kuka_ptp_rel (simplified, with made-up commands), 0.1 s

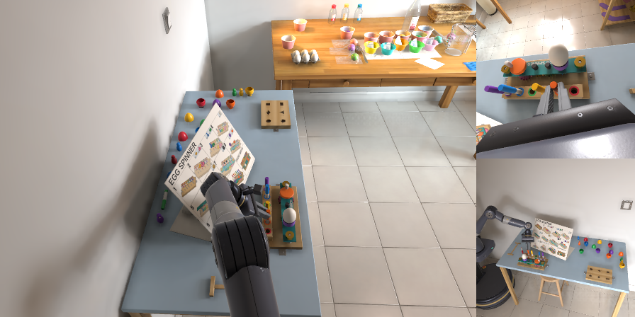R joints -18 54 60 -43 74 109, 640 35 97, 16 -63 -76, -97 -24 -1, 12. Torso joints 417. Base. Camera 16 47 957, 71 7 -70, 6 -100 -5

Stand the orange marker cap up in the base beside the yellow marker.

PTP_REL {A1 0.10, A2 -0.19, A3 0.16, A4 -0.02, A5 -0.04, A6 -0.09}
GRIP(0.0)
